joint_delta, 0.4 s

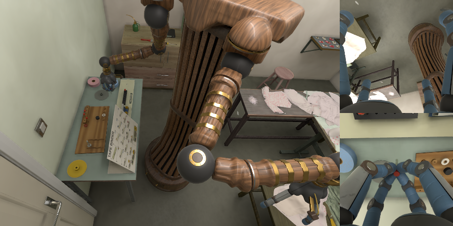R joints -34 -39 62 101 34 -80 -29, 228 -630 155, 1 -1 -100, 100 3 1, 7, tips 0 -13 178, 14 0 178, 0 14 178, -13 -1 179. L joints 14 83 87 125 -86 -97 21, 218 690 602, 0 0 -100, 94 -34 0, 195, tips 0 110 179, 110 0 179, 0 -110 179, -110 0 179. Torso joints 757. Base. Camera 734 451 1339, -48 -38 -79, -71 70 10

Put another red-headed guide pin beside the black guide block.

R618437413547520539469493t500512493i482500489m501485491r519501489 L499500500499499500502500 B500500500
